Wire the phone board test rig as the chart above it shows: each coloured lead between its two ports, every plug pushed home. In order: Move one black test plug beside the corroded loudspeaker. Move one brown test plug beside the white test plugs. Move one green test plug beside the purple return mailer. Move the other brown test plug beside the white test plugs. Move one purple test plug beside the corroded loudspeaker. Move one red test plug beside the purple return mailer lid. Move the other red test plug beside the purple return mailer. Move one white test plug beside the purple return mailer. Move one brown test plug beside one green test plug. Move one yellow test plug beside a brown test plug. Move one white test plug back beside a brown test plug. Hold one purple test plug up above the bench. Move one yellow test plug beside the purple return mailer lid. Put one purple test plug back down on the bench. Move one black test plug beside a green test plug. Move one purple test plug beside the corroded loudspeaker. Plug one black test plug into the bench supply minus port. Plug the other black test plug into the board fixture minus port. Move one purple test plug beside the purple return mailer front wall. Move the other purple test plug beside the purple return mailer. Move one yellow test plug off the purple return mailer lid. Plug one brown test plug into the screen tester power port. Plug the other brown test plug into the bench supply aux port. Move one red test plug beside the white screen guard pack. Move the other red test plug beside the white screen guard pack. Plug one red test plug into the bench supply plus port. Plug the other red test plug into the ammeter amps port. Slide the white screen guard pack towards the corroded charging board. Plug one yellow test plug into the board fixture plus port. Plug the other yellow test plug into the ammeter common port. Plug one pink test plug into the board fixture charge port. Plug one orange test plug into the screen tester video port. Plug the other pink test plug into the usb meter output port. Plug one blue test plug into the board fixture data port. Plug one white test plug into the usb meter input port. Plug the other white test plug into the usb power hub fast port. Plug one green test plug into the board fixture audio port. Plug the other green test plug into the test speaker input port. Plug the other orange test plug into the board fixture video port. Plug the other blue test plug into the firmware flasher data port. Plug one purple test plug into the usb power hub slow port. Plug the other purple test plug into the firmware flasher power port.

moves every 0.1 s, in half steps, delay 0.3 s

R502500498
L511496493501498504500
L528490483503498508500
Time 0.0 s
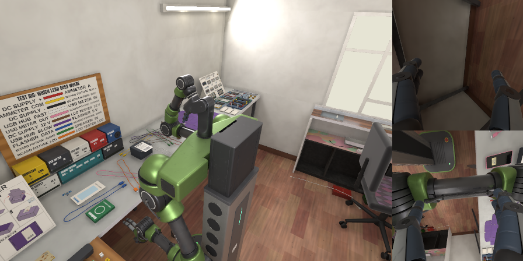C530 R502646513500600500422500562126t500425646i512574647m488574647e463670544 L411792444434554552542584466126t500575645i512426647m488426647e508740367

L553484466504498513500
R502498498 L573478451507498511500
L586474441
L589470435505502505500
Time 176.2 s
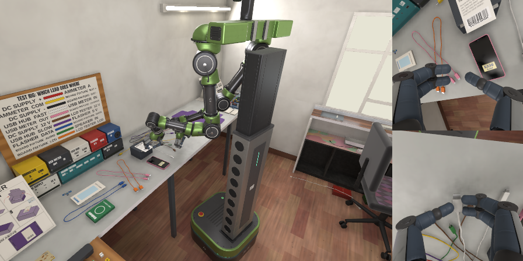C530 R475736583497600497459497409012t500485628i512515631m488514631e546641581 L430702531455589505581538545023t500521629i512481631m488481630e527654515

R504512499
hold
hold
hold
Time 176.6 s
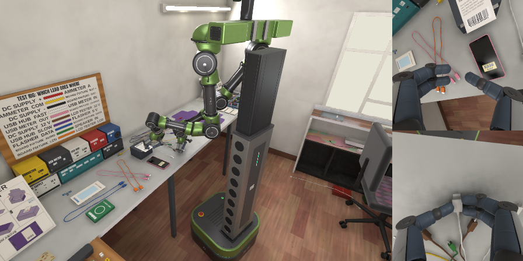C530 R478743582497600497459496409011t500486627i512515631m488514631e542638580 L430702531455589505581538545023t500521629i512481631m488481630e527654515

R504502501500498502500t500505498i500495498m500495498
R504502501498498504500t500502499i500498499m500498499
R506500501497496506500t500499500i500501500m500501500
R506494501497498506500t500498500i500502500m500502500 L502498500
R508480501497500506500t500496500i500503500m500503500
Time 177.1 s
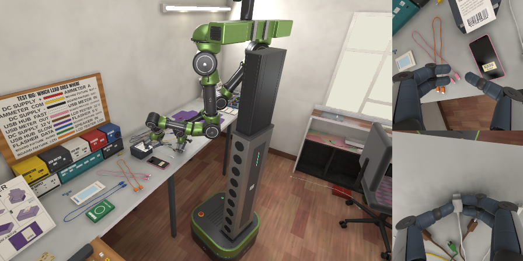C530 R478743582496600497460496409011t500486627i512515631m488514631e542638580 L430702531455589505581538545023t500521629i512481631m488481630e527654515

R508464503497506506500t500495501i500504500m500504500
R511440505497514506500t500494501i500505500m500506500
R523426513495524505500t500496502m500504500
R547420530493538505500m500502499
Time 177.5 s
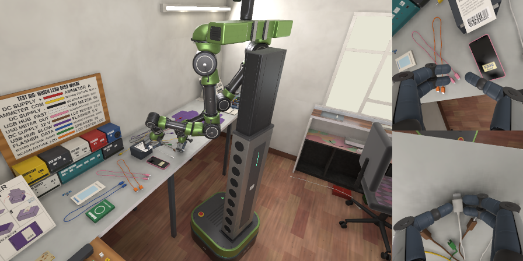C530 R478743582494600496461494408016t500483627i512517631m488517631e547641581 L430702531455589505581538545023t500521629i512481631m488481630e527654515

R572426550491550505500
R600440565489562507500
R621452576487570508500
R633462580486576512500
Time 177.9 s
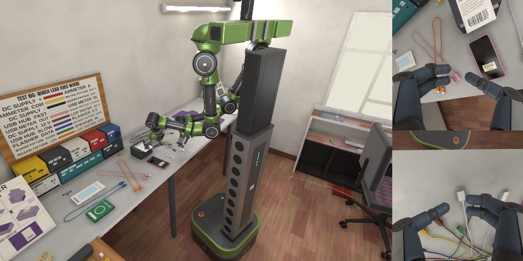C530 R482731584490599494448490415026t500478629i512522631m488521631e558647584 L430702531455589505581538545023t500521629i512481631m488481630e527654515

R637466580488580517500
R637470578490584519500
R637470578491586521500
R635470578495586522500
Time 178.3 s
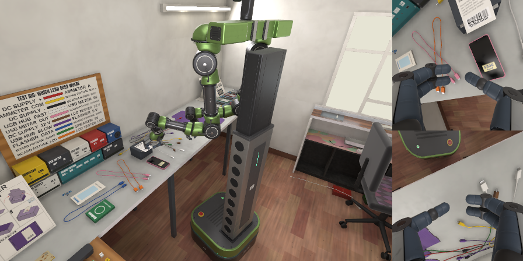C530 R500723596481598493421481442026t500478629i512522631m488521630e579653589 L430702531455589505581538545023t500521629i512481631m488481630e527654515

R633470576499586522500
R628470573503586521500
R622472568506584519500
R611474563508576517500
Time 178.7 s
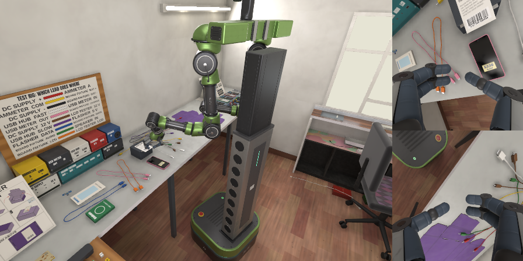C530 R521718610468595500406468486026t500478629i512522631m488521630e604655588 L430702531455589505581538545023t500521629i512481631m488481630e527654515

R598476553508568515500
R577482542509554511500
R557486529507538509500
R534492518505522505500
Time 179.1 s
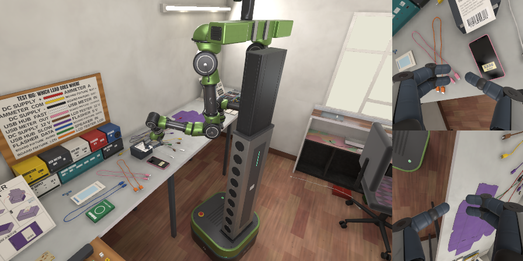C530 R540713621462590519413458527026t500478629i512522631m488521630e621651577 L430702531455589505581538545023t500521629i512481631m488481630e527654515

hold
hold
R502500500500502500500
hold
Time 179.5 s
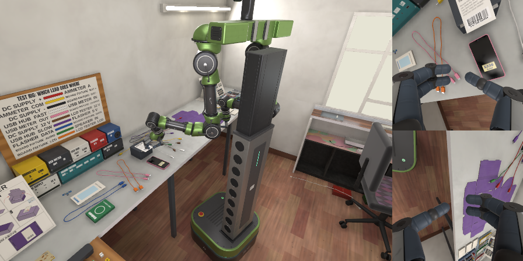C530 R549711626463588529423453542026t500478629i512522631m488521630e627647568 L430702531455589505581538545023t500521629i512481631m488481630e527654515

hold
B502499503
B508496514
B516493529
